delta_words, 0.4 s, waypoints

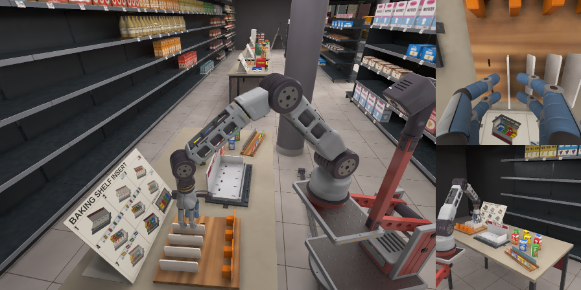R -127 653 596, 0 100 1, -10 1 -99, 28, tips 19 -22 147, 18 22 146, -18 22 146, -18 -22 147. Base. Camera 747, -2 49 87, 100 4 0

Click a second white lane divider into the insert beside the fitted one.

R right 1 down 11 tipaway 0 close 8t500506499i500495500m500496500r500505500 B500500500
